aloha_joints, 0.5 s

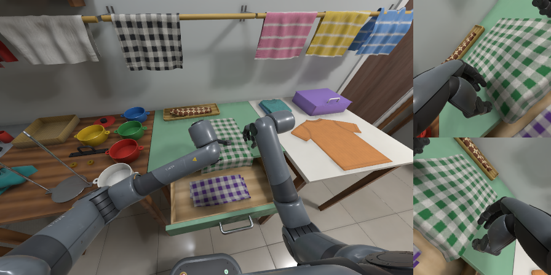R joints 15 14 -2 115 13 -92 -2, 567 -260 835, 0 -9 -100, 97 22 -2, 33, tips 17 22 124, 26 71 124, 6 72 124, -13 40 67. L joints 43 20 -56 106 13 -97 63, 546 -30 834, 0 10 -100, -100 6 1, 34, tips 17 -22 124, 26 -72 124, 6 -72 124, -13 -40 67. Torso joints 563. Base. Head -6 45. Camera 131 -8 1321, 71 -7 -70, -10 -100 0
[0.758, 0.348, -0.975, 1.848, 0.220, -1.693, 1.104, 0.35, 0.017, -0.022, 0.124, 0.026, -0.072, 0.124, 0.006, -0.072, 0.124, -0.013, -0.040, 0.067, 0.255, 0.238, -0.038, 2.013, 0.233, -1.602, -0.033, 0.35, 0.017, 0.022, 0.124, 0.026, 0.071, 0.124, 0.006, 0.072, 0.124, -0.013, 0.040, 0.067, 0.563, 0.000, 0.000, 0.000, -0.098, 0.781]

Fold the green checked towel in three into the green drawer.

[0.728, 0.307, -0.946, 1.806, 0.182, -1.689, 1.235, 0.35, 0.017, -0.022, 0.124, 0.026, -0.072, 0.124, 0.006, -0.072, 0.124, -0.013, -0.041, 0.067, 0.262, 0.225, -0.039, 1.982, 0.217, -1.571, 0.127, 0.35, 0.017, 0.022, 0.124, 0.026, 0.071, 0.124, 0.006, 0.072, 0.124, -0.013, 0.040, 0.067, 0.563, 0.000, 0.000, 0.000, -0.099, 0.782]
